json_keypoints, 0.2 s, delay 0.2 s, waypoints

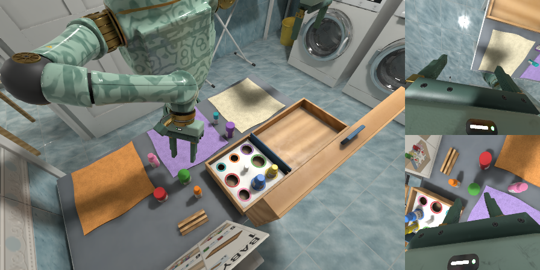R 481 -214 929, 25 -31 -92, -80 -60 -2, 52. L 387 386 1072, 0 0 -100, 0 -100 0, 110. Base. Camera 771 -288 1422, -52 27 -81, 56 83 -8
{"right": {"points": [450.5, -176.7, 1038.4, 509.9, -192.5, 929.2, 452.1, -235.6, 927.8]}, "left": {"points": [386.8, 385.7, 1191.8, 386.6, 320.7, 1071.9, 386.4, 450.7, 1071.8]}, "base": [0.0, 0.0, 0.000]}

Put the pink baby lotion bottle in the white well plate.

{"right": {"points": [414.3, -208.8, 1029.0, 464.9, -240.7, 918.9, 396.9, -264.6, 918.2]}, "left": {"points": [386.3, 385.7, 1191.2, 386.4, 320.8, 1071.2, 386.3, 450.8, 1071.2]}, "base": [0.3, 0.4, 0.000]}
